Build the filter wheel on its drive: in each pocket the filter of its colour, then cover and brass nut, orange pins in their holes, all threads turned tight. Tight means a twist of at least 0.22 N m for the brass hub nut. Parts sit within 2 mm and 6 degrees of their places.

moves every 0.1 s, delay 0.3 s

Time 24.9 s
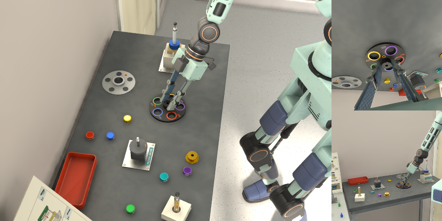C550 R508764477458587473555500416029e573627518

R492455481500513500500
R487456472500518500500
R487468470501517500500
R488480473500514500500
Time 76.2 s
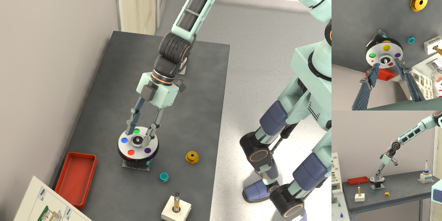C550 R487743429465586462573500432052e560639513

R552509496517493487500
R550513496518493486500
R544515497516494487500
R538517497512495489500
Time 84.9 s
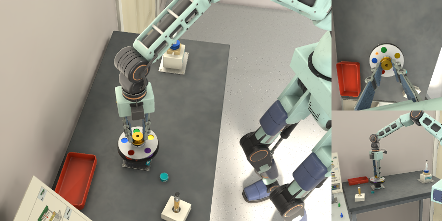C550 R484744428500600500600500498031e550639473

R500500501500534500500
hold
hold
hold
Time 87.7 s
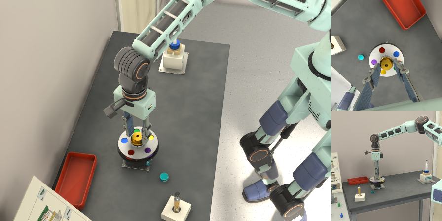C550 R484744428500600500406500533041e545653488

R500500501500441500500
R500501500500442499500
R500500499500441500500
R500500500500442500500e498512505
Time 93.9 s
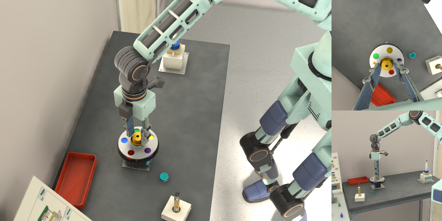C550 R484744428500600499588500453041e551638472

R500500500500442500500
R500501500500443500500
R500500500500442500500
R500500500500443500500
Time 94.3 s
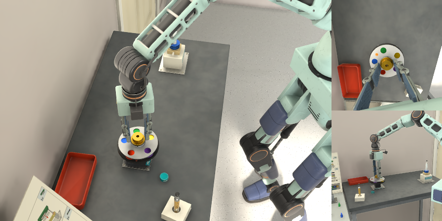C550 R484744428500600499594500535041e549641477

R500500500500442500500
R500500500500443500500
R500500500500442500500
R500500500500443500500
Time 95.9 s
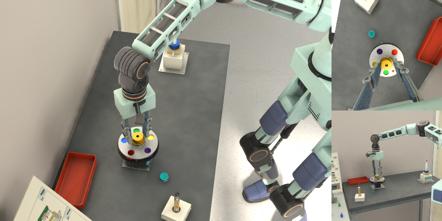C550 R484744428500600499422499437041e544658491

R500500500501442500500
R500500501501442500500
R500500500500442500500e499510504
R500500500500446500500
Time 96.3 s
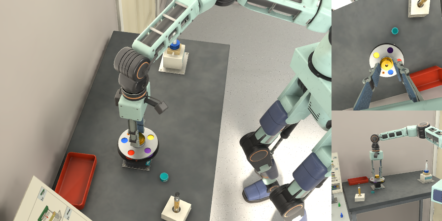C550 R484744428500600499498499400041e544662492

R500501500500466500500
hold
R500500500500498500500
hold
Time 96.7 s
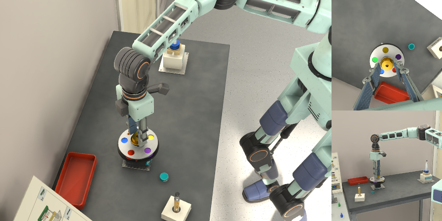C550 R484744428500600499564499424041e543665493

hold
R500500500500501500485
hold
hold
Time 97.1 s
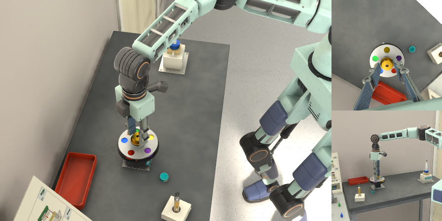C550 R484744428500600499566499425041e543665493

R500500500
hold
hold
hold
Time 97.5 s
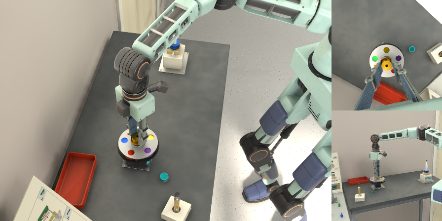C550 R484744428500600499565499424031e543665493

hold
R500500500500504500500
R500500500500524500500
R500500500500545500500
R500500500500555500500
R500500500500558500500
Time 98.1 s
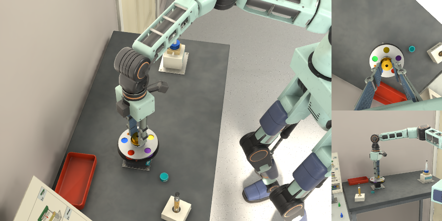C550 R484744428500600499560499420031e543664493

R500500501500558500500e501495499
R500500501500558500500
R500500501500557500500
R500500501500558500500
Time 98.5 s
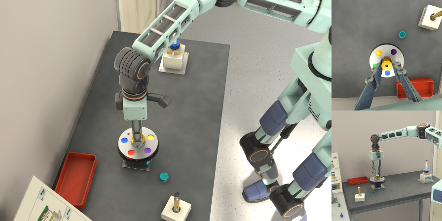C550 R484745428500600499482499402031e544661491

R500500501500558500500
R500500501500558500500
R500500501500557500500
R500500501500558500500
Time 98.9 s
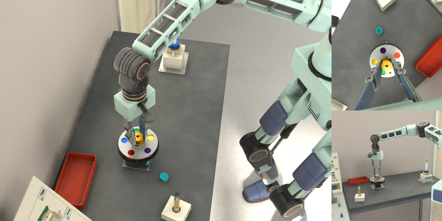C550 R484745428500600499414500449031e544657490

R500500501500558500500
R500500501500558500500e502491495
R500500501500558500500
R500500501500558500500
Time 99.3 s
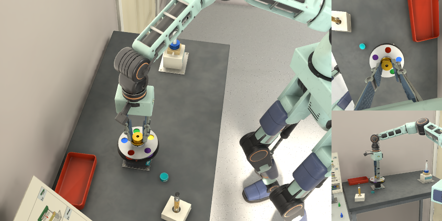C550 R484745428500600499405500532031e545653488

R500500501500557499500
R500500501500558499500
R500500501500558500500
R501500500500558500500
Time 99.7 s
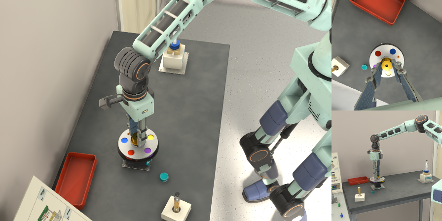C550 R484745428500600499453501588031e546650486

R501500500500557500500
R501500500500558500500
R500500500500558500500
R500500500500557500500e503493491
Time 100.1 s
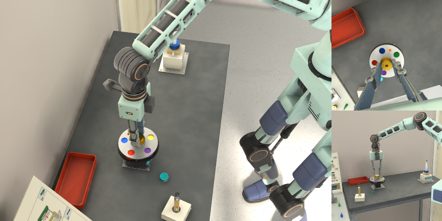C550 R484745428500600499547501588031e548644480

R500500500500557500500
R500500500500557500500
R500500500500558500500
R500500500500554500500
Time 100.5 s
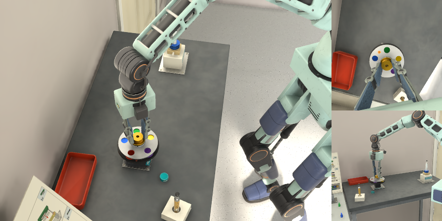C550 R484745428500600499598500522031e549641476

R500500500500533500500
hold
R500500500500502500500
hold
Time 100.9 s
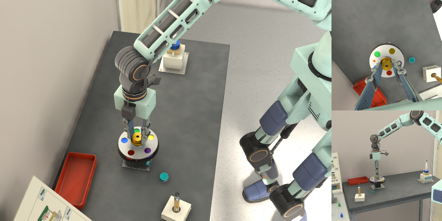C550 R484745428500600499584500446031e551638472

hold
R500500500500500500510
hold
hold
hold
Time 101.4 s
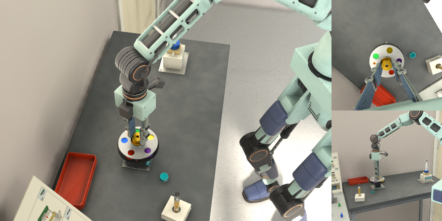C550 R484745428500600499581500442031e551637471

R500500500500496500500
R500500500500476500500
R500500500500454500500
R500500500501444500500
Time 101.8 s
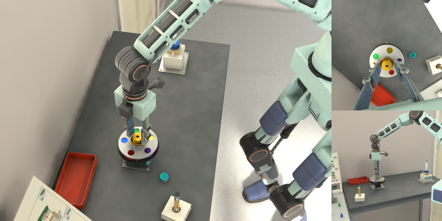C550 R484745428499600499582500442041e551637472

R500500500501443500500
R500500500500442500500
R500500501500442499500
R500500501500442500500
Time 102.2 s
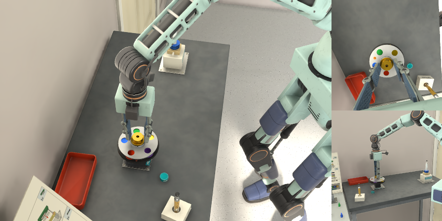C550 R484745428500600500600500505041e549641476

R500500500500443500500
R500500500500442500500
R500500500500442500500
R499500500500442500500
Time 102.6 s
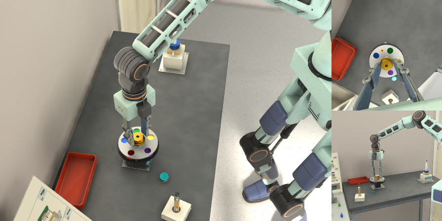C550 R484745428500600499561501579041e548645481

R500501500500442500500
R500501500500443500500
R500500500500443500500
R500500499500442500500e497513509
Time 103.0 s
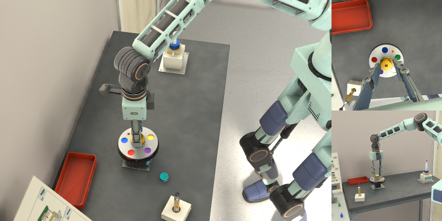C550 R484745428500600499489501599041e547648484

R500500500500442500500
R500500501500442500500
R500500500500442500500
R500500499500443500500
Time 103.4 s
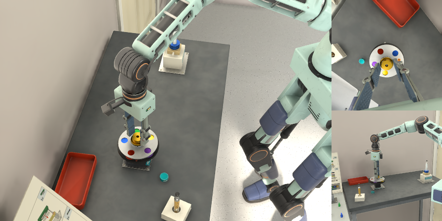C550 R484745428500600499412500548041e545654488

R500501500500442500500
R500500500500443500500
R500500500500443500500
R500500500500442500500
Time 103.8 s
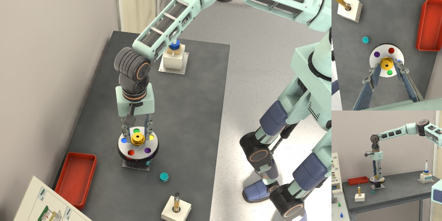C550 R484745428500600499407500464041e544658490

R500500500500441500500
R500500500501442500500e498511503
R500501500501443500500
R500500500500442500500
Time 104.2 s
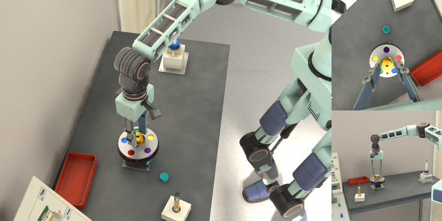C550 R484745428500600499467499406041e544661492

R500500500500447500500
R500500500500466500500
hold
hold
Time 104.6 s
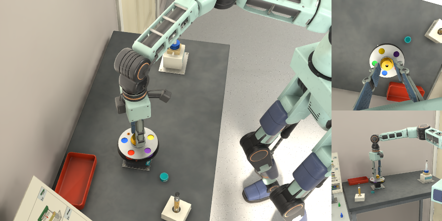C550 R484745428500600499541499409041e543664493

hold
R500500500500500500484
hold
hold
hold
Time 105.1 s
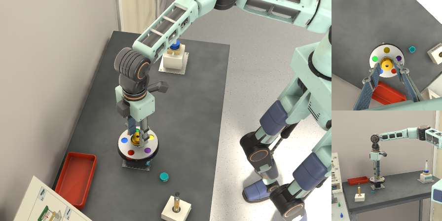C550 R484745428500600499566499425041e543665493

hold
hold
hold
hold
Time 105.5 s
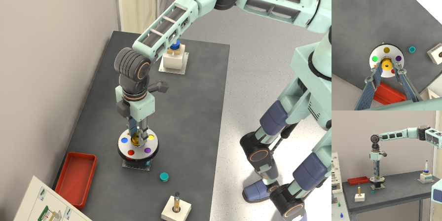C550 R484745428500600499566499425032e543665493

R500500500500513500500
R500500500500536500500
R500500500500551500500
R499500500500557500500e501495498
R499500500500558500500
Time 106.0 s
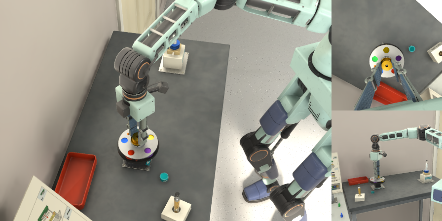C550 R484745428500600499554499416032e543664493

R499500501500557500500
R499500501500558500500
R499500501500558500500
R500500501500558500500
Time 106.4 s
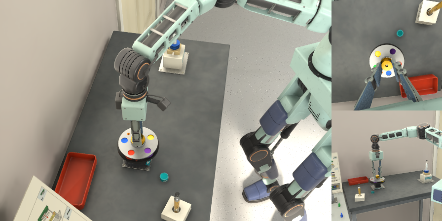C550 R484745428500600499473499404032e544661491

R500500501500557500500
R500500501500558500500e502493498
R500500501500557500500
R500500501500558500500
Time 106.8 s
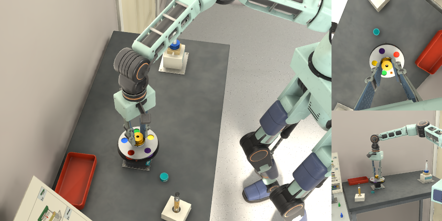C550 R484745428500600499409500458032e544657490

R500500501501558500500
R500500501501557500500
R500500501500557500500
R501500501500557500500
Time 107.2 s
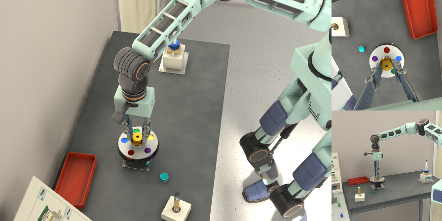C550 R484745428500600499409501542032e545654488

R501500501500558500500
R501500501500557500500
R501500501500557499500
R501500500500557499500
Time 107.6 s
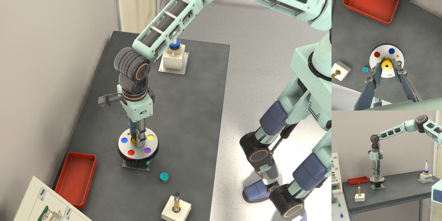C550 R484745428500600499462501592032e546650485

R501500500500558500500e502492492
R501500500500558500500
R501500500500557500500
R501500500500558500500
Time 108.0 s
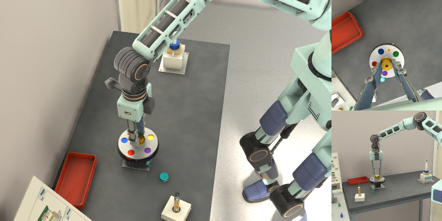C550 R484745428500600499554501584032e548645481

R500500500500558500500
R500500500500557500500
R500500500500558500500
R500500500500544500500
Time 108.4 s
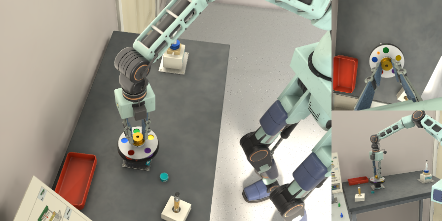C550 R484745428500600499599500513032e549641476

R500500500500522500500
hold
hold
R500500500500500500510
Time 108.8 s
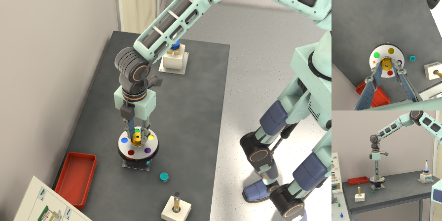C550 R484745428500600499584500445032e551638472

R500500500500500500509
hold
hold
R500500500500496500500
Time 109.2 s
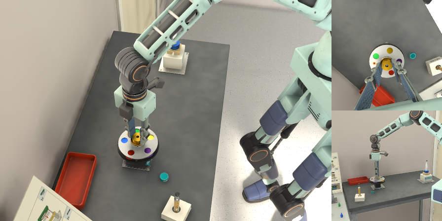C550 R484745428500600499582500443034e551638472

R500500500500476500500
R500500500500455500500
R500500500500445500500
R500500500500443500500
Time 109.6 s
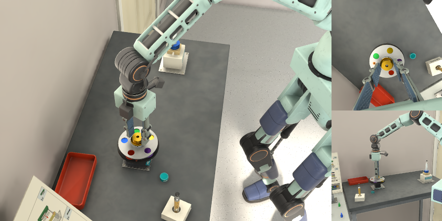C550 R484745428500600499586500449041e550638473

R500500500500444500500
R500500500500444500500
R500500500500444500500
R500500501500443500500
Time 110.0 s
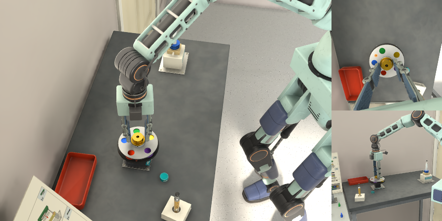C550 R484745428500600499596500527041e549642478

R499500500500443500500
R500500500500443500500
R500500500500444500500
R501501500500444500500
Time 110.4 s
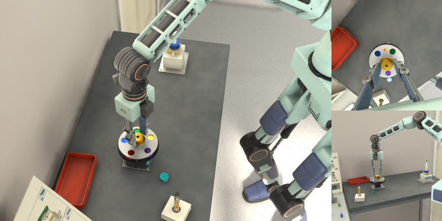C550 R484745428500600499543501590041e547646482

R500501500500444500500
R500500500500443500500e497513509
R499500500500443500500
R500500501500443500500
